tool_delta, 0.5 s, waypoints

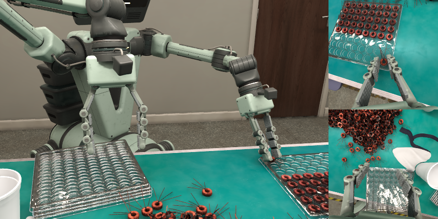R -90 251 498, 4 98 -20, -98 0 -20, 80. L 281 377 694, 26 85 -46, -86 0 -51, 22. Camera 408, 0 35 94, 100 0 0

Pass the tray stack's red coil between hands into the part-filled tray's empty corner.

R500500500 L502501495500500500515
